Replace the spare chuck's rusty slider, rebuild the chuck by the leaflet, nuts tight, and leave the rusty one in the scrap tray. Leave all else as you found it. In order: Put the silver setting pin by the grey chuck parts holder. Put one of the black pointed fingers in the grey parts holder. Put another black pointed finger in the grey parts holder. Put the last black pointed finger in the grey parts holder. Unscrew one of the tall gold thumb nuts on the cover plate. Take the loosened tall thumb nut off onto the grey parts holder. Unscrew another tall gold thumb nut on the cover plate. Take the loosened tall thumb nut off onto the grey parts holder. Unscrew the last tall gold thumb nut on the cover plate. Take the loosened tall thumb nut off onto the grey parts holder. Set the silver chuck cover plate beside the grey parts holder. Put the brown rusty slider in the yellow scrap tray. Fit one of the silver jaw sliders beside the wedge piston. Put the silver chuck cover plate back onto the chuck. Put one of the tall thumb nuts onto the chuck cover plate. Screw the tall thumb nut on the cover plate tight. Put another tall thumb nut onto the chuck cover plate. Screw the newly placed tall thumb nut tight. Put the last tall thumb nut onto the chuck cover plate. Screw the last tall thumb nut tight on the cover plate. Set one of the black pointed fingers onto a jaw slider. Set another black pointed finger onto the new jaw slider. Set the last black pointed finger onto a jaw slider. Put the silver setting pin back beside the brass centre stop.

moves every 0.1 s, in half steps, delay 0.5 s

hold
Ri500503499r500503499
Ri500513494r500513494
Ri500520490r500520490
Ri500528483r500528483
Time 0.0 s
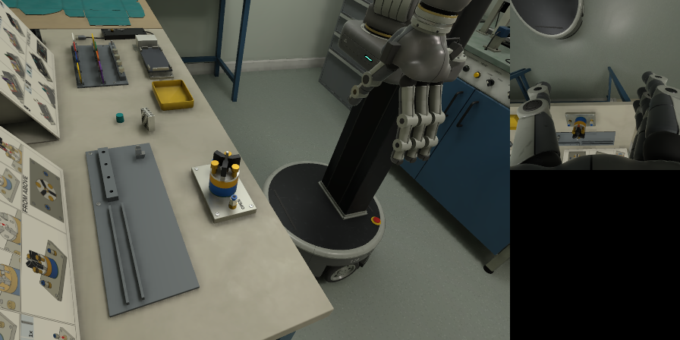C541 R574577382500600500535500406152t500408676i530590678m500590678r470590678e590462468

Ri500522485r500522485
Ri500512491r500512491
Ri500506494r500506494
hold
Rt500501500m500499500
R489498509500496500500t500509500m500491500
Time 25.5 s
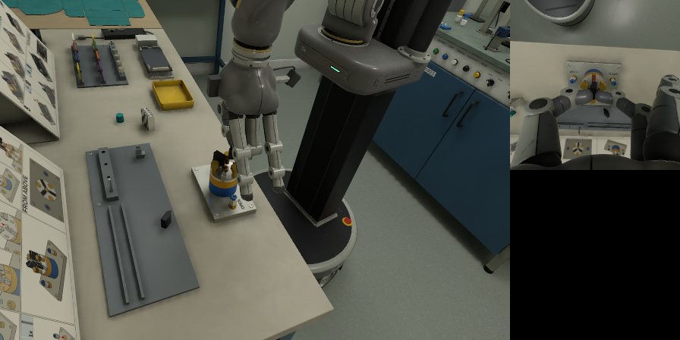C541 R506595372500600500542500409003t500484658i530616665m500510660r470616664e542467442

R452546423498470500500i500492505r500499500
R454552425498470500500i500492504r500497502
R459552435496476502500r500494503
R468550450496482502500
R482540469498486502500t500506496i500496502r500496502
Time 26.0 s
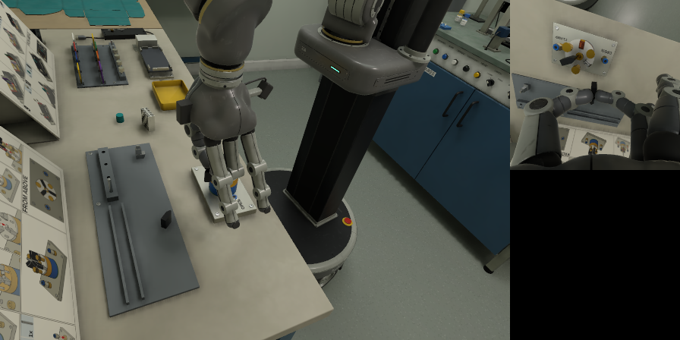C541 R495599354500600501562501422002t500484658i530608670m500510660r470609669e532480430

R493528486r500495503
R498516496r500494503
hold
R500500502498500500500
hold
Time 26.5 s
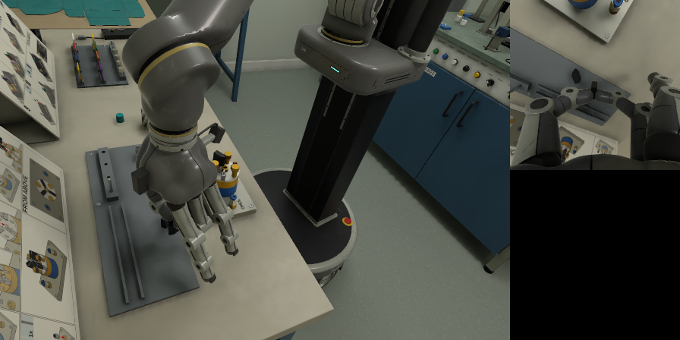C541 R483612336501600501579500439002t500485659i530598675m500510661r470603672e523503416

Rr500498501
R500500500
hold
hold
R500506500502500502500
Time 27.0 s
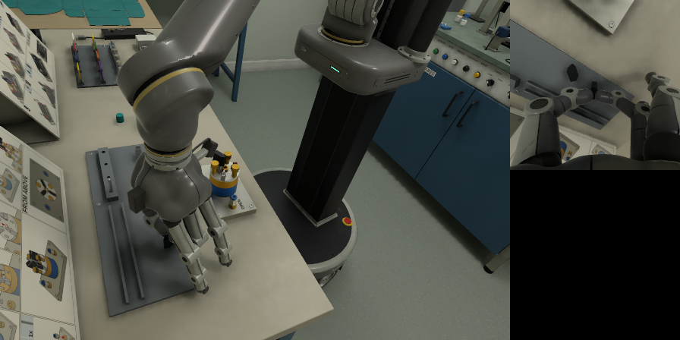C541 R482617334500600500581500442002t500485659i530595676m500510661r470597676e522506414

R500514500504500504500
R502510498
hold
R500502500
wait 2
Rt500503498m500495497
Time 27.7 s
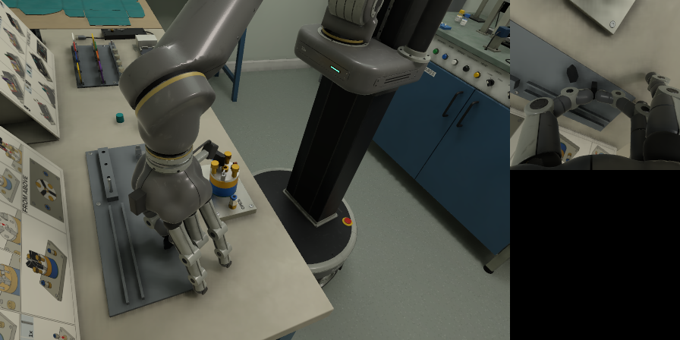C541 R482618334499600502581502442002t500485658i530595676m500510660r470595677e522507413

Rt500501500m500499500
Rt500498500m500502500
Rt500497500m500503500
Rt500495500m500505500
Rt500493500i500508496m500509500r500508496
Rt500496500i500517491m500507500r500517491
Ri500523486r500521487
Ri500519487r500518487
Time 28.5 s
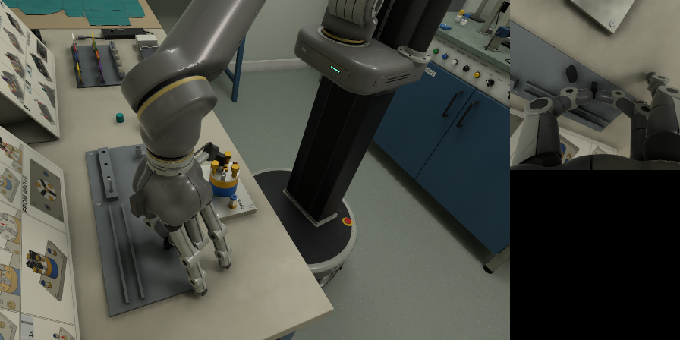C541 R482618334498600502581502442003t500484658i530595676m500510660r470595677e523507413

Rr500511491
Ri500507494
Ri500505496r500508493
R500490502500502500500r500507494
R502472504500506500500r500507494
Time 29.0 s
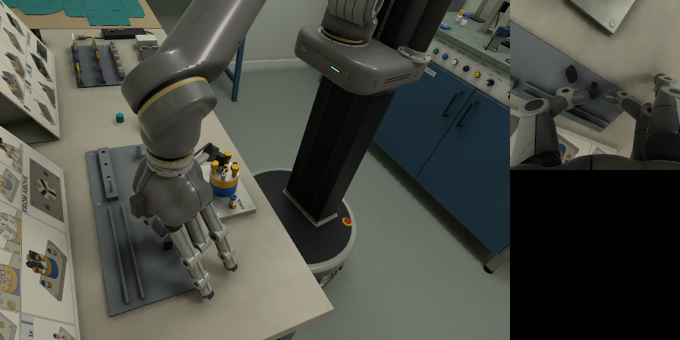C541 R482618334498600502581502442018t500478658i530610668m500519660r470611668e523508413

R505448514500516500500i500501499r500503497
R510430527500530500500r500504496
R515420541500544500500
R520414549500554498500e537422537
R522414553500560498500
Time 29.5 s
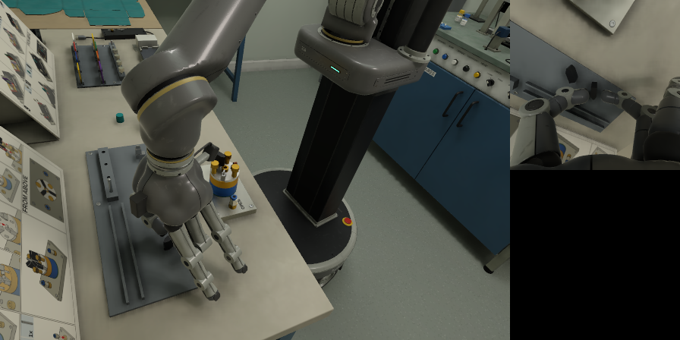C541 R482618334498600502581502441018t500478658i530624658m500520660r470619662e523507413

R524416556500566498500
R525420562502570498500
R527426566502574498500
R529442568500578498500
R527462570500580500500
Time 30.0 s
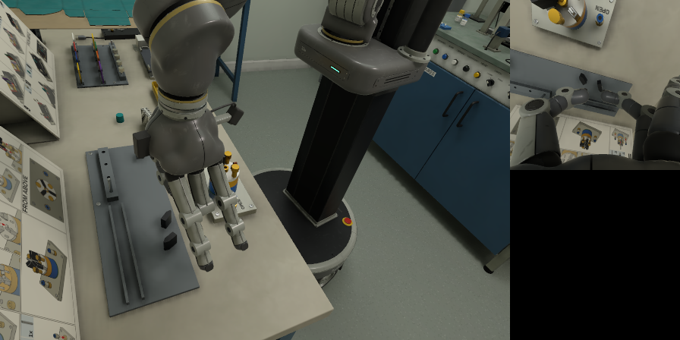C541 R485599342499600501557502418018t500478658i530623658m500520660r470624657e529490421

R525496564502572500500
R522532551502558498500
R515564535502542498500
R508588523502528500500
R505588514500516500500
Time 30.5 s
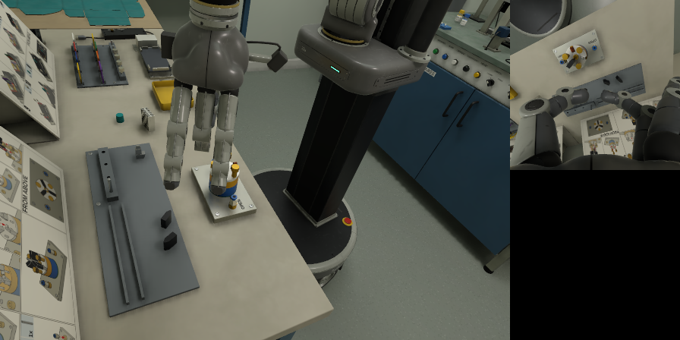C541 R493578359500600500491499400018t500478658i530623658m500520660r470625657e542470436

R502574506
R500552504
R500534502
R500516500
R500506500
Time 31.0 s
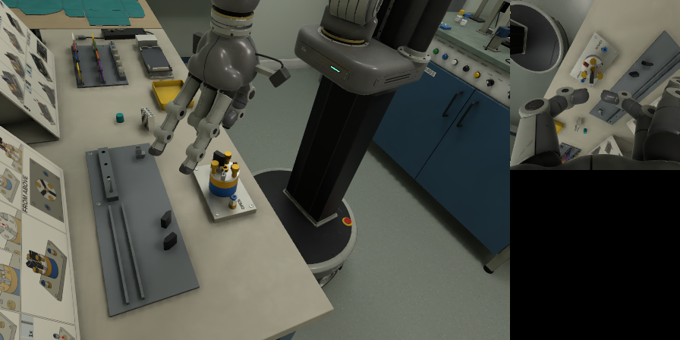C541 R498589372500600500444500417018t500478658i530623658m500520660r470625657e547467439

hold
hold
hold
hold
Rt500505500m500495500
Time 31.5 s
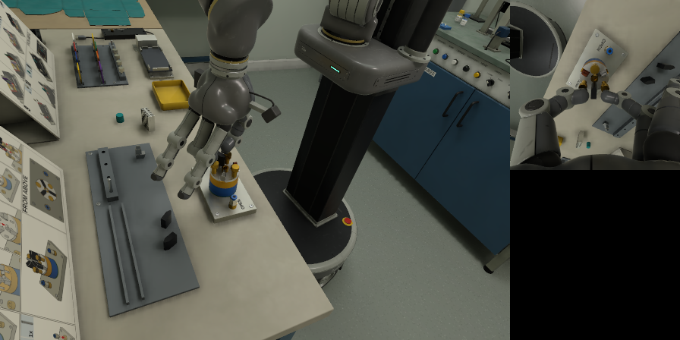C541 R498602373500600500442500419018t500478658i530623658m500520660r470625657e544471434

hold
Rt500505500m500495500
Rt500504500m500495500
Rt500504500m500495500
Rt500504500m500495500
Rt500500499m500498499
Rt500502497i500499500m500495496r500497503
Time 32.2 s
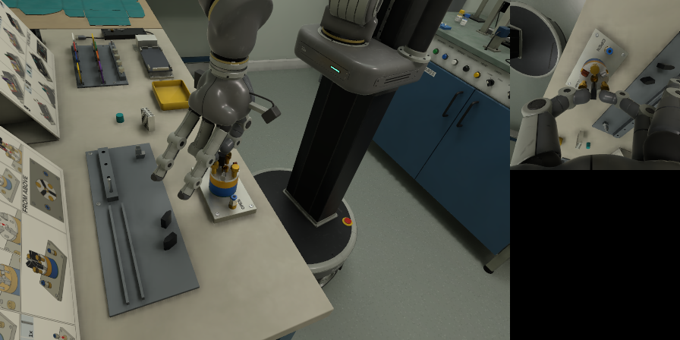C541 R498603373500600500442500419011t500482658i530623658m500516660r470625657e544471434

R500492500i500497502r500494505
R500474500t500503498i500496503m500495498r500493506
R498462500500502500500t500503499i500499501r500492506
R496458498i500500499m500495498r500492506
R483468489500508500500t500504498i500499500m500494497r500492506
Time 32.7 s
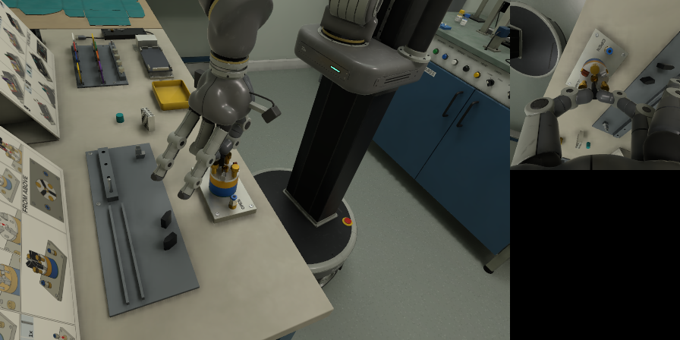C541 R498602373500600500442500419005t500484659i530623658m500512661r470625657e544471435

R466484476500516500500t500505498i500498501m500493497r500492505
R449504466502524500500t500506497i500499500m500492496r500492505
R437520459502530500500i500501499m500491496r500492505
R431532455500532500500t500507497i500502499m500490495r500492505
R429542455498534500500i500502498r500492504
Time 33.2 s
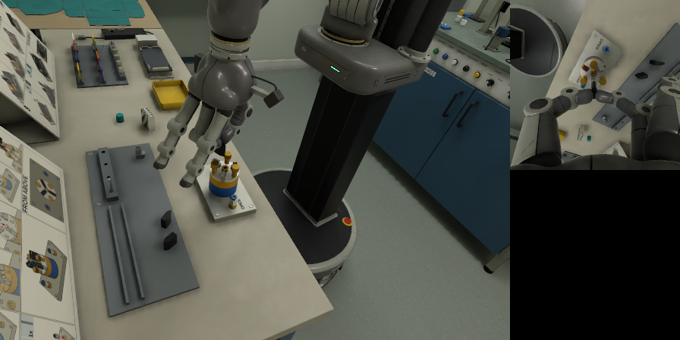C541 R498594372500600499440500420003t500485658i530614666m500511660r470614665e545468437

R433550455498532500500
R435556457498530502500i500502499r500495502
R445558464498526502500
R462556477498518502500t500506496r500497501
R479546487498510502500
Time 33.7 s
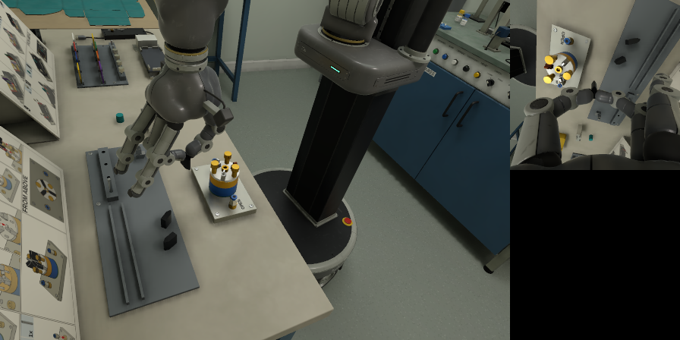C541 R481598362501600501421501438002t500485658i530607671m500511660r470602673e538478428

R494530494
R500514498
hold
hold
hold
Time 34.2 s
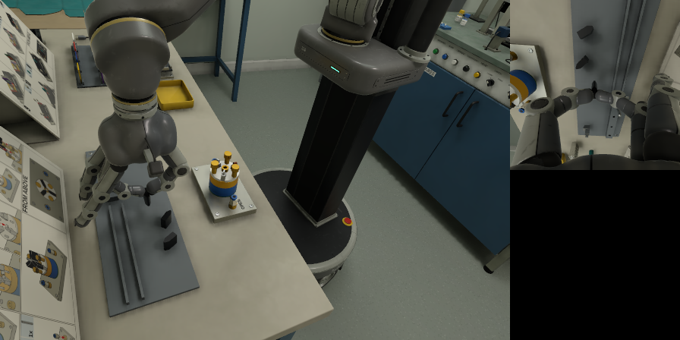C541 R467614353501600501409501459002t500485659i530606671m500511661r470595676e528498416

hold
hold
R500508502498500500500
R500514502496500500500
R500510502
hold
